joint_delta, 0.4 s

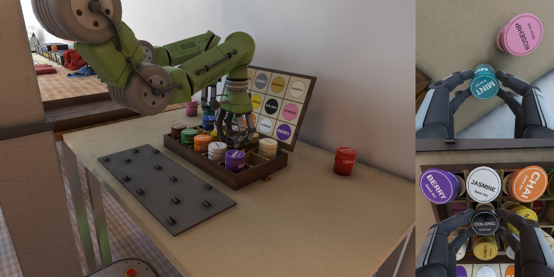R joints -7 -33 57 82 130 134 48, 394 -158 856, 0 0 -100, -1 100 0, 34, tips 19 -25 146, 18 25 146, -18 24 146, -18 -24 146. L joints 0 26 8 67 136 126 2, 587 195 842, 0 0 -100, 70 72 0, 37, tips 18 26 147, 18 -27 146, -18 -28 147, -18 28 146. Torso joints 755. Base. Camera -155 -707 1189, 58 71 -39, 78 -63 1

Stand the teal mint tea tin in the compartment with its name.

R501503490502508488507501t500498500i500501500m500501500r500499500 L500496509506489518489482t500491498i500512497m500513497r500488497 B500500500
